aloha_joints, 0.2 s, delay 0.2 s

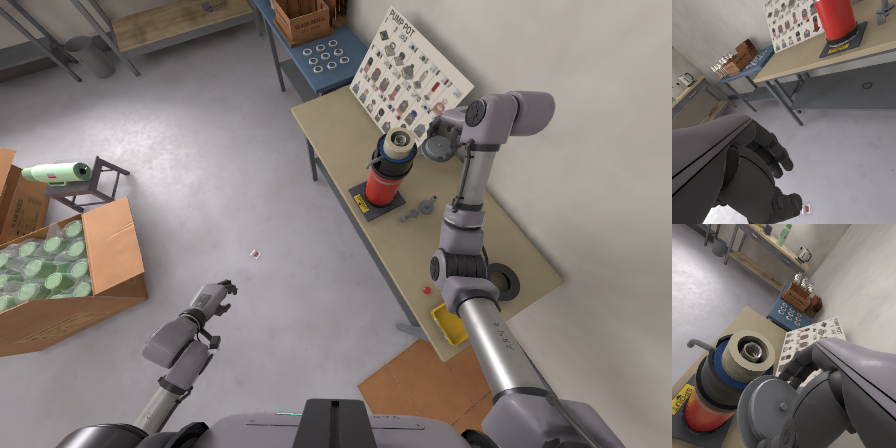R joints 43 6 91 18 -98 -14, 641 -277 418, 0 0 -100, 94 34 0, 65, tips 15 5 124, 24 85 125, 5 85 125, -12 43 56, -28 40 50. L joints -53 35 131 7 -38 22, 230 340 173, 0 0 -100, -99 15 0, 26, tips 15 -26 124, 22 -67 125, 5 -68 125, -11 -40 66, -27 -38 60. Torso joints 558. Base. Camera 215 1 924, 35 1 -94, 2 -100 0
[-0.930, 0.603, 2.288, 0.118, -0.667, 0.390, 0.27, 0.015, -0.026, 0.124, 0.022, -0.067, 0.125, 0.005, -0.068, 0.125, -0.011, -0.040, 0.066, -0.027, -0.038, 0.060, 0.747, 0.111, 1.587, 0.316, -1.712, -0.252, 0.68, 0.015, 0.005, 0.124, 0.024, 0.085, 0.125, 0.005, 0.085, 0.125, -0.012, 0.043, 0.056, -0.028, 0.040, 0.050, 0.558, 0.000, 0.000, 0.000]

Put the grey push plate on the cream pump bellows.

[-0.931, 0.605, 2.288, 0.119, -0.666, 0.392, 0.27, 0.015, -0.027, 0.124, 0.023, -0.067, 0.125, 0.005, -0.068, 0.125, -0.011, -0.040, 0.066, -0.027, -0.038, 0.060, 0.912, -0.043, 1.330, 0.236, -1.645, -0.361, 0.52, 0.016, 0.025, 0.123, 0.023, 0.075, 0.125, 0.005, 0.076, 0.124, -0.012, 0.043, 0.056, -0.028, 0.040, 0.050, 0.558, 0.000, 0.000, 0.000]
